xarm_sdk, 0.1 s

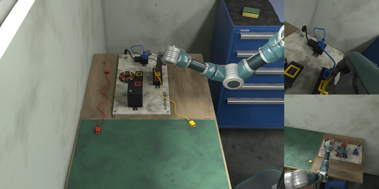R 419 -624 78, 10 -24 -97, -50 -85 16, 0, tips 16 38 123, 16 56 125, 7 45 64, -10 42 57, -22 42 52. Base. Camera 1163 578 1096, -36 -67 -65, -88 48 -1
arm.set_servo_cartesian([419.0, -624.2, 77.7, 170.8, -12.0, -28.7])
arm.set_gripper_position(0)
arm.move_thumb(16.0, 38.0, 122.9)
arm.move_index(16.1, 56.3, 124.6)
arm.move_middle(6.6, 45.4, 63.8)
arm.move_ring(-10.0, 42.5, 57.2)
arm.move_little(-22.3, 41.7, 51.8)
base.move(0.0, 0.0, 0.0)

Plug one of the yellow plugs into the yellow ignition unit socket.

arm.set_servo_cartesian([418.4, -624.5, 85.6, 170.6, -12.1, -28.7])
arm.set_gripper_position(136)
arm.move_thumb(15.0, 24.0, 124.9)
arm.move_index(15.1, 70.3, 125.6)
arm.move_middle(6.6, 43.4, 73.8)
arm.move_ring(-10.0, 41.5, 63.2)
arm.move_little(-21.3, 39.7, 58.8)
base.move(-0.1, -0.1, 0.0)
